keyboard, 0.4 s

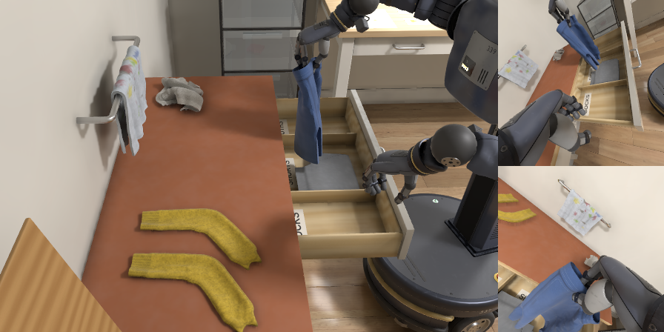R 155 600 1148, -14 99 0, -99 -14 -1, 0, tips 15 31 124, 21 46 124, 5 46 125, -13 47 121, -28 48 110. L 301 680 746, 0 100 0, 59 1 -81, 31, tips 15 -24 124, 21 -69 125, 4 -70 125, -13 -70 122, -28 -72 109. Base. Camera 1550, 0 63 77, 100 0 0

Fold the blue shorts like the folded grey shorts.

R> f25 w6
